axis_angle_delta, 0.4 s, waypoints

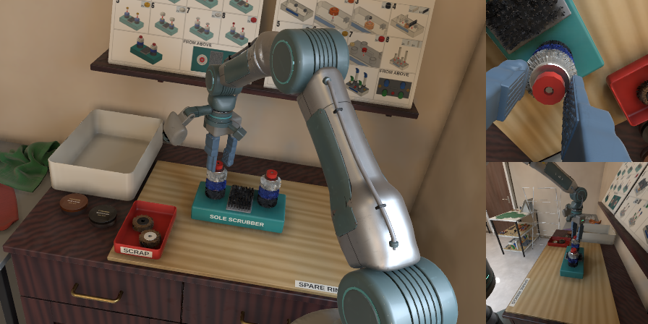R 629 291 172, -2 4 -100, -60 80 4, 37. Camera -409 270 855, 84 -5 -54, 1 -99 11

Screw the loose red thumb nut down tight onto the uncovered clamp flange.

position: -0.6 -1.4 -0.1; rotation: -0.01 0.01 1.00 55.5
